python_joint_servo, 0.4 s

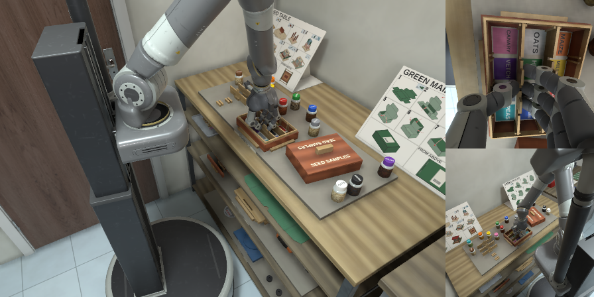R joints 27 37 42 131 -63 25 41, 469 110 909, 9 12 -99, 97 21 12, 0, tips 0 -12 175, 30 11 178, 0 11 177, -30 11 178. Torso joints 835. Base. Camera 81 -791 1633, 19 73 -65, 96 -27 -3
arm.servo_j([0.475, 0.654, 0.738, 2.294, -1.091, 0.437, 0.723])
arm.gripper.move(0.000)
arm.move_thumb(0.000, -0.012, 0.175)
arm.move_index(0.030, 0.011, 0.178)
arm.move_middle(0.000, 0.011, 0.177)
arm.move_ring(-0.030, 0.011, 0.178)
torso.move(0.835)
base.move(0.000, 0.000, 0.000)

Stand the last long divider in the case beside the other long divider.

arm.servo_j([0.469, 0.654, 0.732, 2.295, -1.096, 0.432, 0.731])
arm.gripper.move(0.007)
arm.move_thumb(0.000, -0.015, 0.175)
arm.move_index(0.030, 0.016, 0.179)
arm.move_middle(0.000, 0.015, 0.177)
arm.move_ring(-0.030, 0.015, 0.178)
